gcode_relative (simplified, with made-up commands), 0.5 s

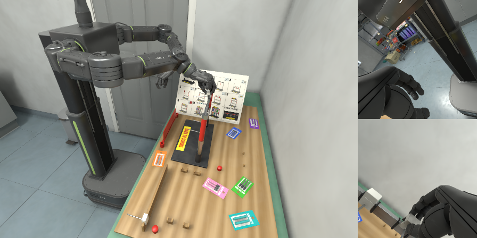R 664 -79 324, 35 1 -94, 94 -3 35, 9, tips 13 27 104, 20 49 106, 6 49 105, -9 36 47, -18 35 43. L 381 113 212, -6 -6 -100, 73 68 -9, 21, tips 12 -23 105, 20 -57 106, 5 -57 105, -8 -34 55, -18 -33 50. Base. Camera 688 -805 706, -16 78 -60, 97 24 4

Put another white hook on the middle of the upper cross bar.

T1 G91 G1 X5.3 Y0.5 Z-5.8 A0.5 B14.9 C0.0 S0.0
T2 G91 G1 X0.0 Y0.0 Z0.0 A0.0 B0.0 C0.0 S21.2
